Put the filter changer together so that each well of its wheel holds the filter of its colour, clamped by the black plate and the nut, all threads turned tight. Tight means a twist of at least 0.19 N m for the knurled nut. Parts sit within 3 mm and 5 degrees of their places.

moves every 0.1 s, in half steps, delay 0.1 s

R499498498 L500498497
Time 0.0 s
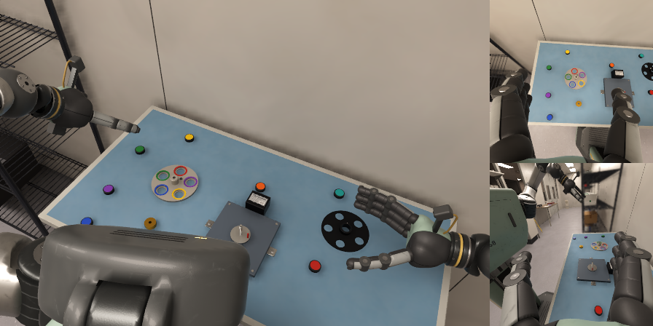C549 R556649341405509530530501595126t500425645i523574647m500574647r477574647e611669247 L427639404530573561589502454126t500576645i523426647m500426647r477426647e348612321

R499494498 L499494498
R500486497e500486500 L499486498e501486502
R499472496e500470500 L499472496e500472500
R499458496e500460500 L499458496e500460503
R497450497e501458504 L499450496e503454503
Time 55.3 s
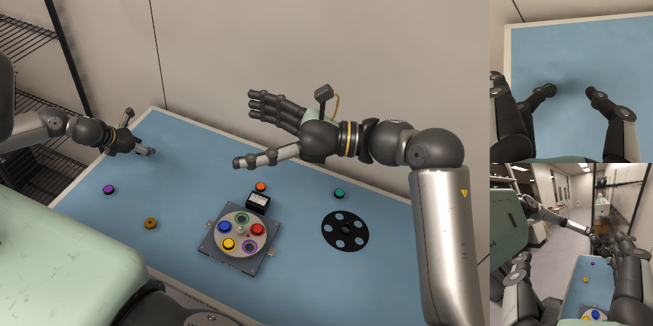C549 R504613366402509518518502598126t500425645i523574647m500574647r477574647e570633280 L427716457541575552578501437046t500532645i523399631m500469647r477399631e334649376

L462528538502472499500e523546478
L476526518501480502500e521536485
L490510506501490502500
L497500500
hold
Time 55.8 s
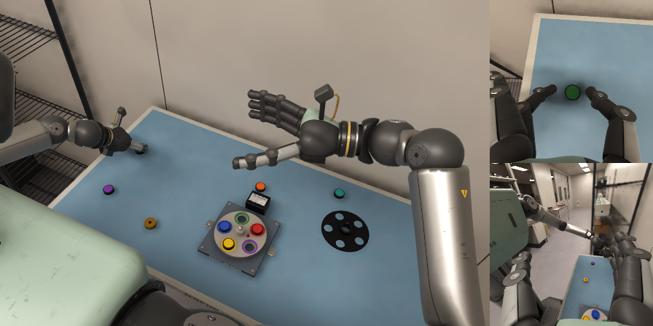C549 R504613366402509518518502598126t500425645i523574647m500574647r477574647e570633280 L419721464532574559587501451046t500532645i523399631m500469647r477399631e337656372

hold
hold
hold
L503496497
hold
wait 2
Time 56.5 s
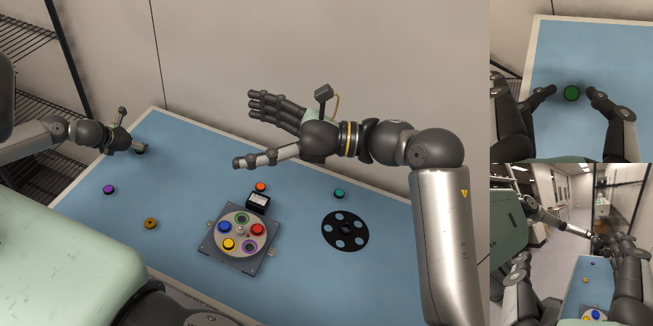C549 R504613366402509518518502598126t500425645i523574647m500574647r477574647e570633280 L420721464532574559587501451046t500532645i523399631m500469647r477399631e337656372

L499514498502500499500e511516491
L497530497t500498500i500498498m500502500r500498498e517530483
L497532497t500495500m500505500
L499524498t500495500
L499512498t500495500m500505500
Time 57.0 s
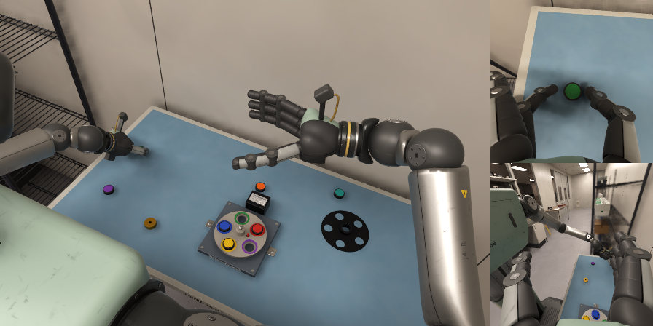C549 R504613366402509518518502598126t500425645i523574647m500574647r477574647e570633280 L420727464532574559587501451040t500530645i523400632m500472647r477400631e339660369

Lt500496499i500498498m500505499r500498498
Lt500499500i500497497m500501500
Lt500498499i500497497m500503499
Lt500495499i500499499m500507498r500500499
Lt500497500i500497497m500502500r500497497
Lt500496501m500503501
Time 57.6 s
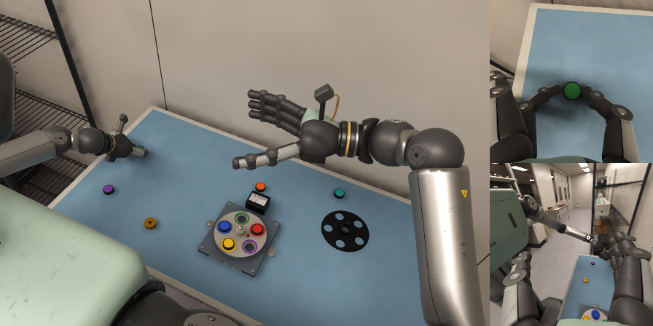C549 R504613366402509518518502598126t500425645i523574647m500574647r477574647e570633280 L420728464532574559587501451030t500525644i523401632m500478645r477401632e339660369

Lt500499500m500501500r500496496
Lt500497499i500498498m500507498r500498498
Lt500495498i500502501m500510497r500502502
Lt500498499i500504503m500505499r500504503
L500496497t500496499m500505499
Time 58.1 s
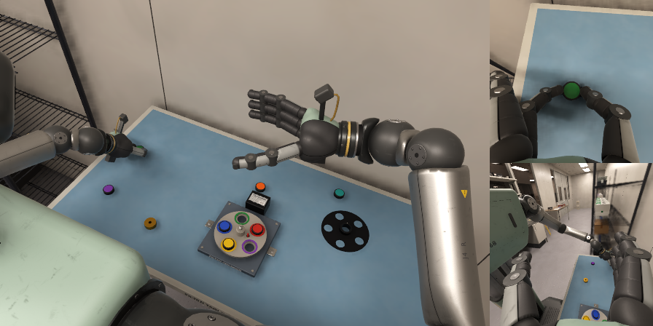C549 R504613366402509518518502598126t500425645i523574647m500574647r477574647e570633280 L420728464532574559587501451026t500523645i523403634m500480646r477403634e339660369

L505478493t500495499m500506499r500504503
L512456490t500494499i500499500m500508498r500506504e502504496
L529442475i500501500r500507504e514524483
L546442458m500509497r500506504e531544471
L559450446500502500500t500494498i500503502m500510497r500507504e548558464
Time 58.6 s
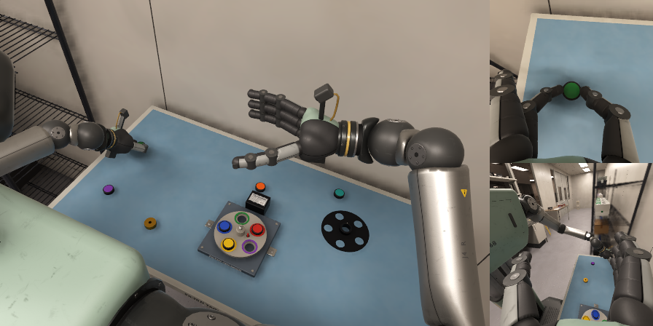C549 R504613366402509518518502598126t500425645i523574647m500574647r477574647e570633280 L423720462533574559587501451025t500523645i523409639m500480646r477410639e340662367

L570458440t500493498i500507504m500511497r500507504e556554467
L574470439t500492497m500512496r500505503e557546472
L577476436m500512496r500504502e557540475
L577482436t500491498i500504502m500513496r500503501
L576486435500502500500i500504502
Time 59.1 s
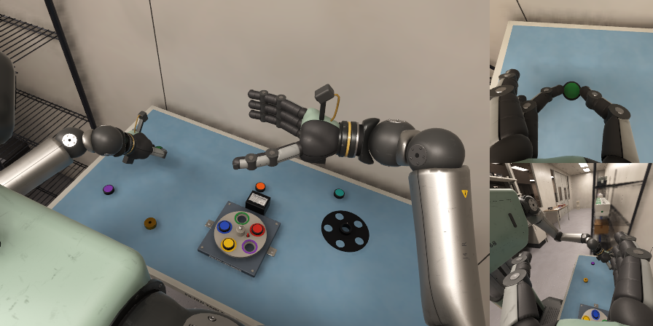C549 R504613366402509518518502598126t500425645i523574647m500574647r477574647e570633280 L442710446533574559587501451024t500522645i523416643m500481646r477418644e353676358

L574488436t500492498r500502501e532506507
L577492436t500494499i500503501m500505499r500502501e528500518
L576496438t500503502i500478485m500493504r500477485e529494528
L550498457500502500500t500501502m500495504
Lt500499502m500498503
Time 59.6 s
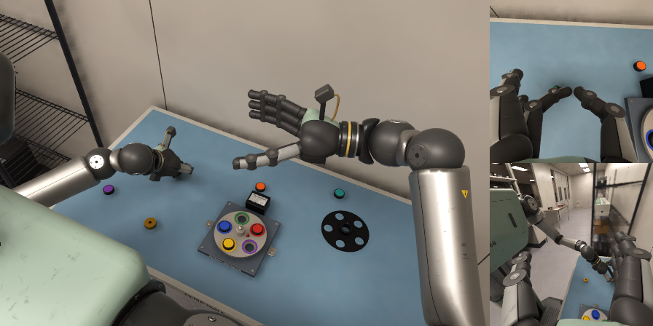C549 R504613366402509518518502598126t500425645i523574647m500574647r477574647e570633280 L463707428533574559587501450003t500513643i523416642m500493643r477416643e361677360

Lm500502501
L496498498t500496500m500504500
Lt500495500m500504500
Lt500495500m500504500
Lt500496500m500504500
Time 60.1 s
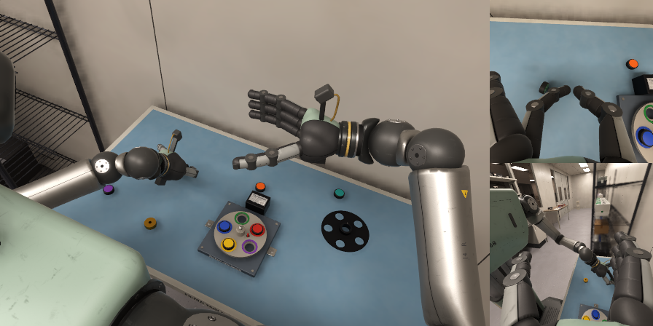C549 R504613366402509518518502598126t500425645i523574647m500574647r477574647e570633280 L465707426534574558586501449002t500511645i523398629m500492646r477398630e362677361

Lm500501500
Lt500497499i500501501m500506498
Lt500493497i500506505m500511495r500503503
L491504505t500493497m500512495r500508506
L474516522t500497499i500506505m500505498r500508506
L457528536500502500500t500498499i500504503m500503498r500505504
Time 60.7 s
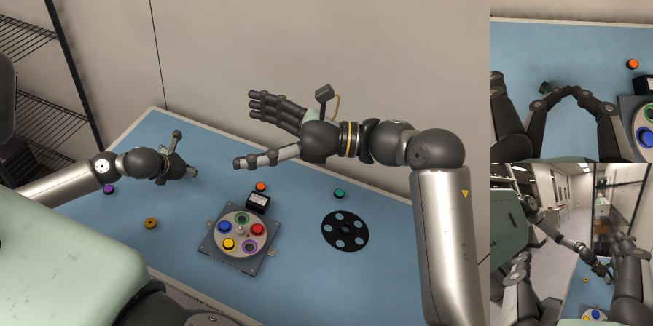C549 R504613366402509518518502598126t500425645i523574647m500574647r477574647e570633280 L465707427534574558586501449000t500508645i523402633m500495646r477401632e362677360

L448536547500504500500t500508500i500499500m500493500r500498499
L450540546500504500500t500519500i500495496m500480500r500494495e474490501
L462544533500504500500t500523500i500493494m500475500r500493494e477488507
L477538517m500481500r500496496
L491522505500502500500
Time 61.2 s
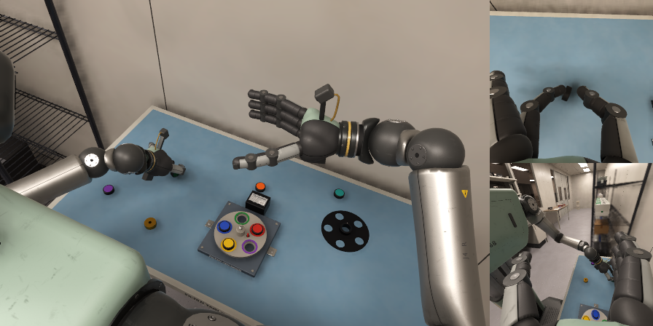C549 R504613366402509518518502598126t500425645i523574647m500574647r477574647e570633280 L454718438535574557585501447025t500522645i523401632m500479647r477402633e355676359

Lr500496496
Lr500498498
hold
L502502499
L512512495r500498498
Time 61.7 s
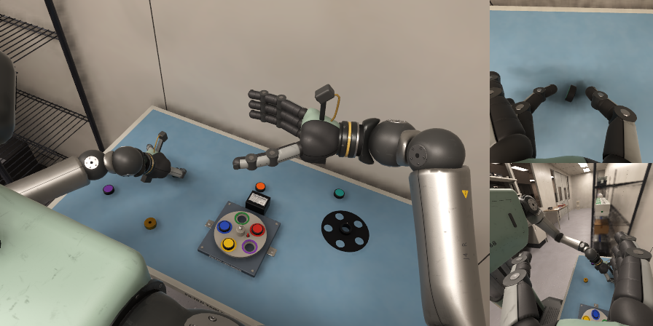C549 R504613366402509518518502598126t500425645i523574647m500574647r477574647e570633280 L453721439536574557584501446045t500532645i523398629m500469646r477403634e355675359

L518518493
L513516491
L508510491
L507504489
L507500489r500495496
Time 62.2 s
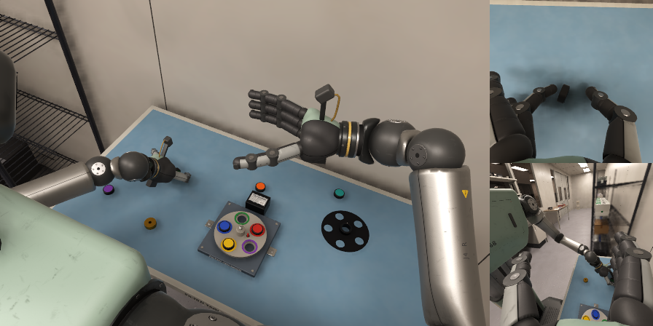C549 R504613366402509518518502598126t500425645i523574647m500574647r477574647e570633280 L456724437536574557584501446045t500532645i523398629m500469646r477405635e357676359

L508498488
L507498489
L507498489r500496496
L507498489r500497497
L505498490r500497497
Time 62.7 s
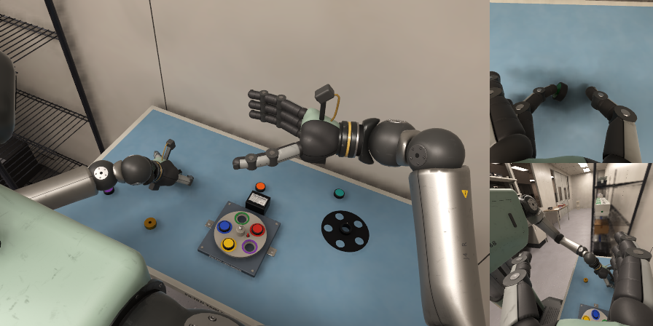C549 R504613366402509518518502598126t500425645i523574647m500574647r477574647e570633280 L459725435536574557584501446045t500532645i523398629m500469646r477400632e358677359

L499494496
L490488501
L481484503e490494503
L480486504
L483490504
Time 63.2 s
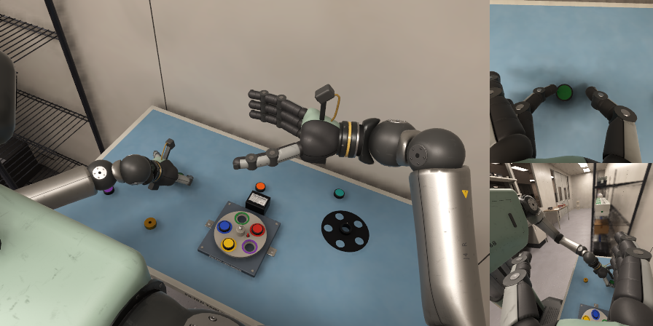C549 R504613366402509518518502598126t500425645i523574647m500574647r477574647e570633280 L458723434536574557584501446045t500532645i523398629m500469646r477401632e356676359

hold
hold
hold
L497514503
L494526505t500498500m500501500
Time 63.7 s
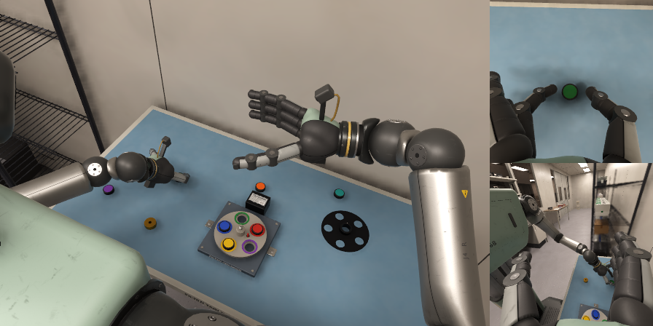C549 R504613366402509518518502598126t500425645i523574647m500574647r477574647e570633280 L456722435536574557584501446045t500532645i523398629m500469646r477401632e355676359

L495526504t500495500m500505500
L496520501
L497512500t500495500m500505500
Li500500501m500504499r500497497
Lt500494499i500504504m500509498r500499499
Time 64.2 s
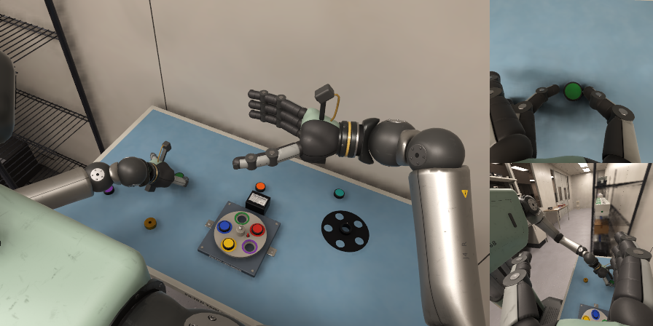C549 R504613366402509518518502598126t500425645i523574647m500574647r477574647e570633280 L455728436536574557584501446035t500528645i523398629m500475646r477401632e355676358

Lt500494499i500506505m500509498r500503503
L499498498t500492498i500508506m500511498r500506504
L500494497t500492498i500507505m500510498r500507505
L503478495t500491498i500507505m500511497
L509458489i500507504r500507504e502498506
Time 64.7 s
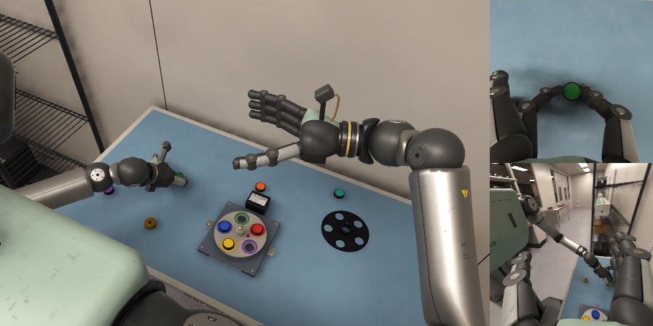C549 R504613366402509518518502598126t500425645i523574647m500574647r477574647e570633280 L455727436536574557584501446027t500524644i523405636m500480646r477405635e355676358

L525444476t500491498i500507504r500507504
L541440462i500507504m500512497r500507504
L559448449i500507504m500512496r500507504
L568460441500498500500i500507504r500507504e544504518
L573472438i500507503r500507503e544496530
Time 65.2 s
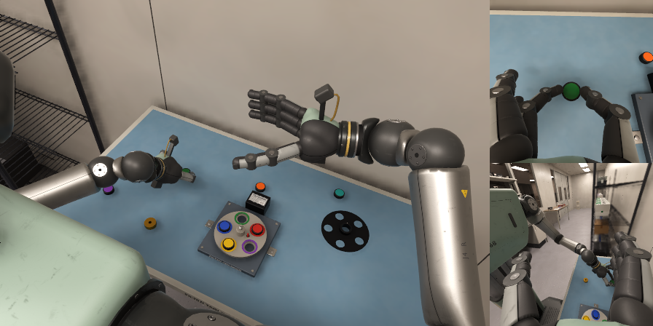C549 R504613366402509518518502598126t500425645i523574647m500574647r477574647e570633280 L464714428536574557584501446026t500523645i523416642m500479646r477415641e360678359

L576480438e548490538
L576488435
L577494434
L576502435500498500500
L576506435
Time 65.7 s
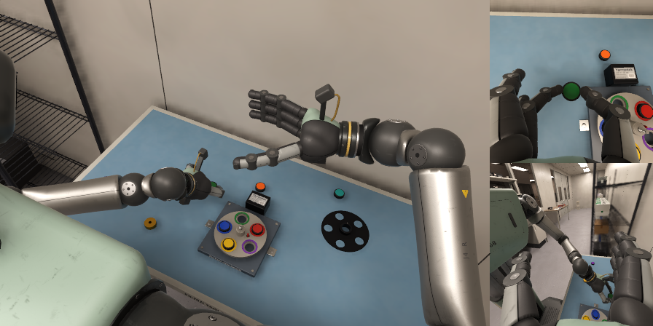C549 R504613366402509518518502598126t500425645i523574647m500574647r477574647e570633280 L484709411535574557585501447026t500523645i523423645m500479646r477422644e374675369

L569512439
L561518445
L541528459
L525534474
L508522488
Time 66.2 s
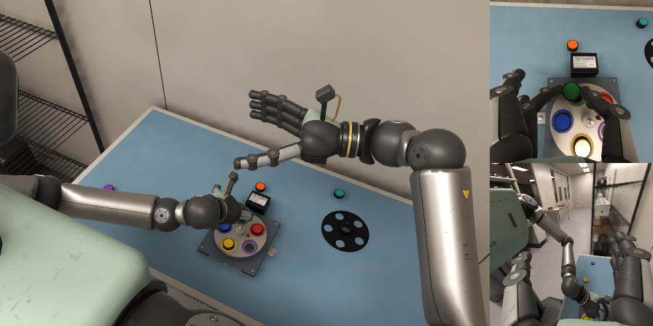C549 R505613366402509518518502598126t500425645i523574647m500574647r477574647e570633280 L502714396534574558585502448026t500523645i523423645m500479646r477422644e392671374

L499506496
hold
hold
hold
hold
hold
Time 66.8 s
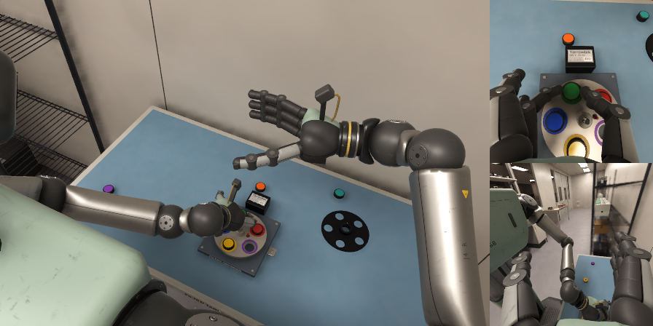C549 R504613366402509518518502598126t500425645i523574647m500574647r477574647e570633280 L503717395534574558585501447026t500523645i523423645m500479646r477422644e393672373

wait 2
L499506498502498499500
L499514498
L499512498
L497506497
hold
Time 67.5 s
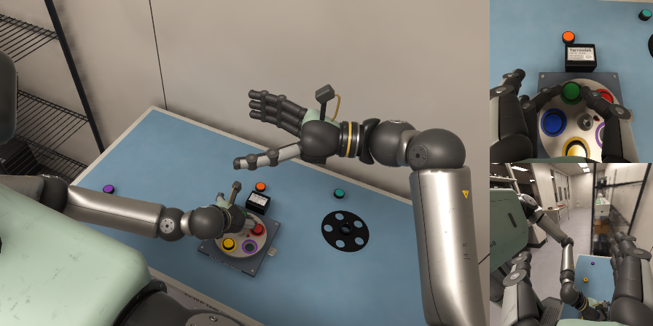C549 R504613366402509518518502598126t500425645i523574647m500574647r477574647e570633280 L504720395534574558586501448026t500523645i523423645m500479646r477422644e394671373

hold
L497498500
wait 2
L499500498
L499502498
L499502498
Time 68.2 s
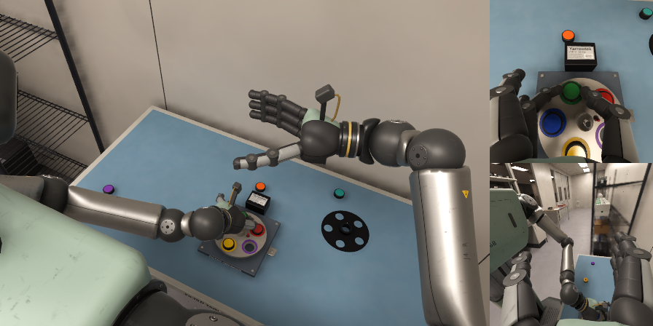C549 R504613366402509518518502598126t500425645i523574647m500574647r477574647e570633280 L504720395534574558585501448026t500523645i523423645m500479646r477422644e394671373

L499502498
L499502498
hold
hold
Lt500497499m500506498
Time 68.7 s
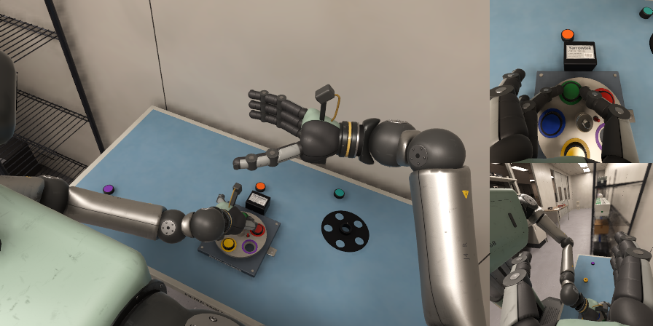C549 R504613366402509518518502598126t500425645i523574647m500574647r477574647e570633280 L504721394534574558586501448025t500522645i523423645m500480646r477422644e394671373

Lt500501500m500499500
hold
Lt500501500m500499500
Lt500502500m500499500
Li500498499m500498500r500498499
Lt500504500i500497499m500496500r500497499
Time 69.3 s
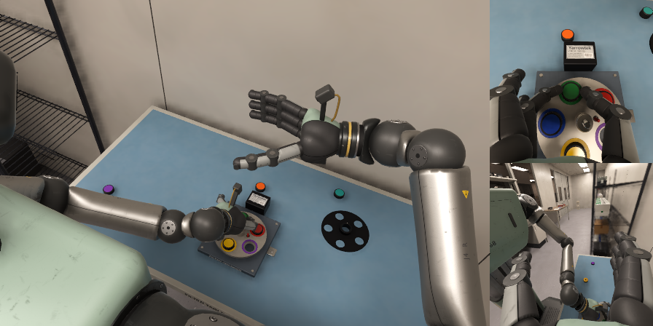C549 R504613366402509518518502598126t500425645i523574647m500574647r477574647e570633280 L504721394534574558586501448028t500524645i523423645m500478646r477422644e395672373

L497498500t500504500i500497499
Lt500504500
Lt500503500m500500501
hold
Lm500501500
Lt500501501
hold
L496494498
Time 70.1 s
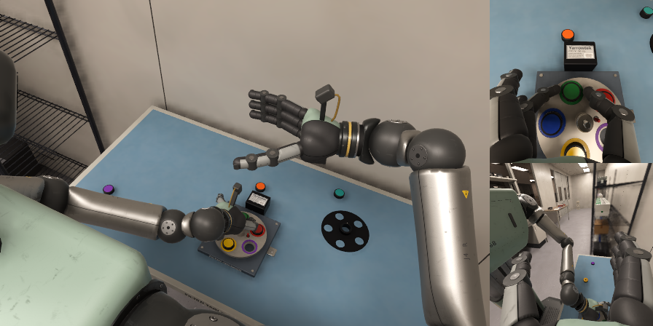C549 R504613366402509518518502598126t500425645i523574647m500574647r477574647e570633280 L504721395534574558586501448035t500528645i523419644m500476646r477419643e394672373

L496490498
L489480502t500499500i500492496m500499500r500492496
L477470507500502500500i500487492r500485491
L455466512499504498500t500502500i500486492m500495501r500485490
L426464518499506498500t500504500i500487491m500494501r500487491
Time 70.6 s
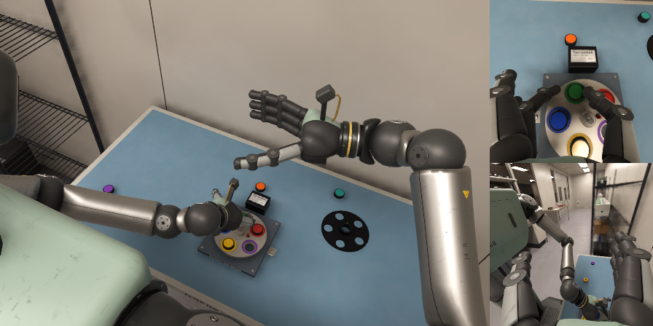C549 R505613366402509518518502598126t500425645i523574647m500574647r477574647e570633280 L501716395535574558585501447036t500528645i523411639m500475646r477409638e392671374

L409470523500508500500i500490493m500495500r500492494
L402478526501508502500r500495496
L400484525500508500500i500496497r500498498
L400490525500506500500
L400496525500506500500r500497497
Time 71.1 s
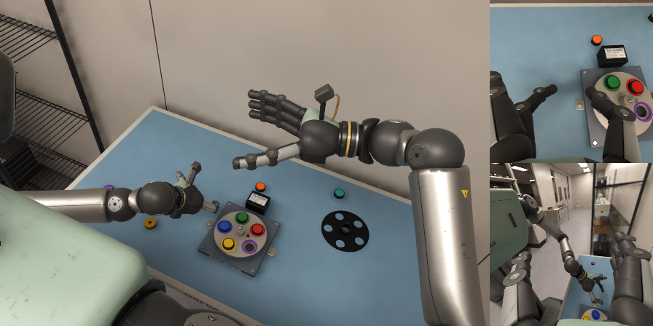C549 R504613366402509518518502598126t500425645i523574647m500574647r477574647e570633280 L473710403539574554581500441045t500532645i523398630m500469646r477400631e360675363

L402498526500506500500i500499499
L400500525500506500500
L397502528500506500500r500496497e444502429
L399504526500506500500e444486459
L397506528501508502500r500498498e436470478
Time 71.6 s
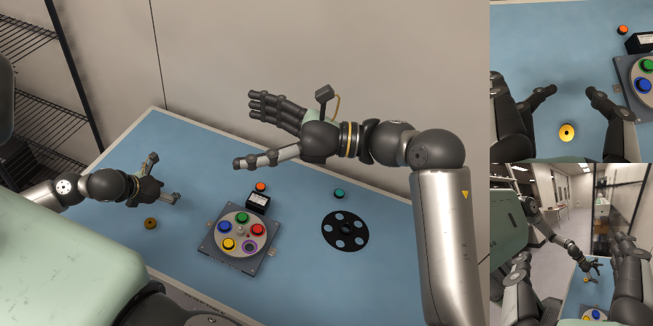C549 R504613366402509518518502598126t500425645i523574647m500574647r477574647e570633280 L450710409543574552577500436045t500532645i523399631m500469646r477398630e346678344

L402508526498508501500e434458491
L400508528498506501500e429448495
L402510526500506500500e429444495
L403514525500508500500
L406516525500508500500
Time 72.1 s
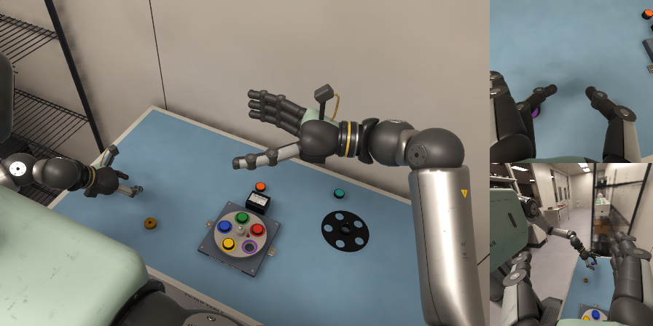C549 R504613366402509518518502598126t500425645i523574647m500574647r477574647e570633280 L423714417546575548572500431045t500532645i523399631m500469646r477397629e326666340

L415518523501508502500
L429524519501506502500
L445528516500506500500
L465522509500504500500
L484510503
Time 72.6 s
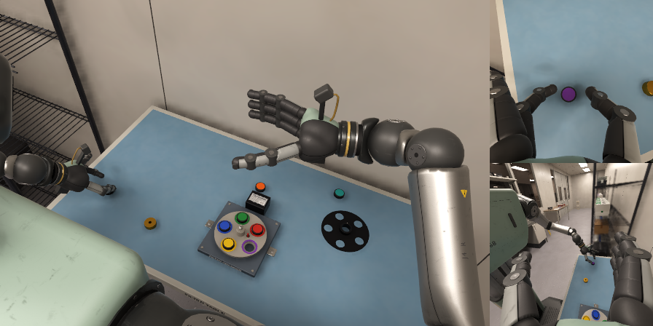C549 R504613366402509518518502598126t500425645i523574647m500574647r477574647e570633280 L403721423549575545567500426045t500532645i523399631m500469646r477397629e315655336

hold
hold
hold
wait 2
L500500497
hold
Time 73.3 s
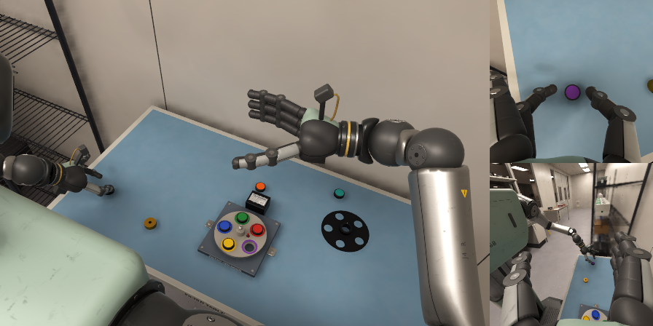C549 R504613366402509518518502598126t500425645i523574647m500574647r477574647e570633280 L402721423548575545568500426045t500532645i523399631m500469646r477397629e315655336

hold
hold
L502514499500502500500
L502530499t500498500m500501500
L502532499t500494500m500505500
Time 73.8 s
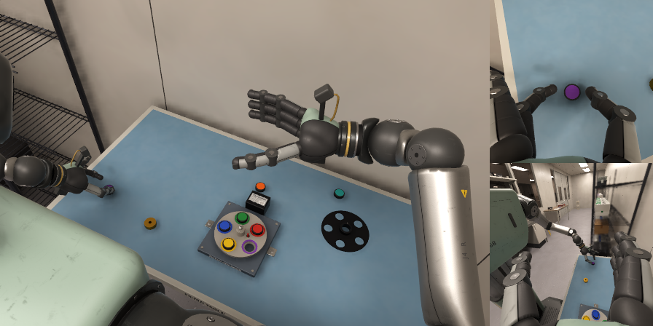C549 R504613366402509518518502598126t500425645i523574647m500574647r477574647e570633280 L403724423549575544567500426045t500532645i523399631m500469646r477397629e316656336

L500522500
L499512498m500505500
Lt500496499i500499499m500504499r500501501
Lt500493498i500501501m500509498r500505504
Lt500498500i500498498m500501501r500501500
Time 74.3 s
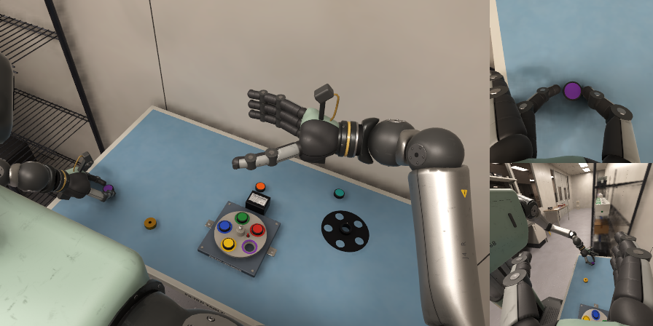C549 R504613366402509518518502598126t500425645i523574647m500574647r477574647e570633280 L403728423549575544567500426033t500526645i523399631m500476646r477398629e317658335

Lt500496500i500498498m500502501r500499499
Lt500499500m500501500
Lt500495499i500501500m500508498r500501502
Lt500492498i500503503m500513496r500506505
Li500506505
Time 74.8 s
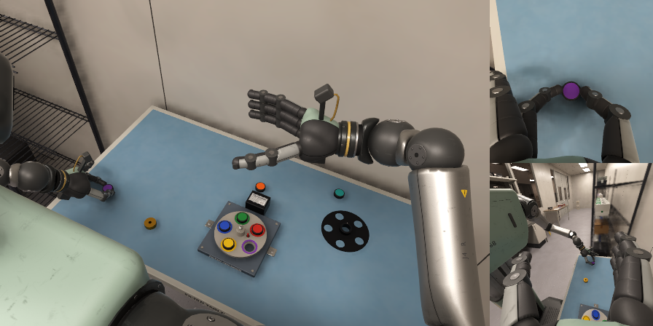C549 R504613366402509518518502598126t500425645i523574647m500574647r477574647e570633280 L403728423549575544567500426026t500523645i523403634m500479646r477400631e317658335

L502494499t500491497i500506504m500512496r500506505
L506476495500502500500i500506504r500506505e492486512
L516454491500506500500i500505503r500507505
L534442484500518500500i500507504r500507505
L553438476500530500500i500507504r500507504
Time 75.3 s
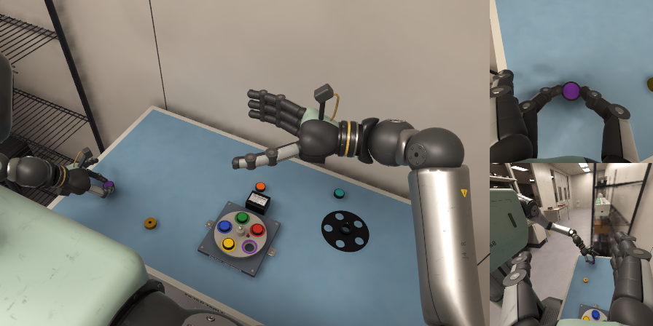C549 R504613366402509518518502598126t500425645i523574647m500574647r477574647e570633280 L406722422550575542564500423025t500522644i523410639m500479646r477408638e316656337

L569444467500536500500i500507504r500506504
L579454464500538500500i500506503r500505503
L585464461500538500500i500505502r500505502
L587472460500538500500i500504502r500502501
L591476459499538498500i500503501r500503501
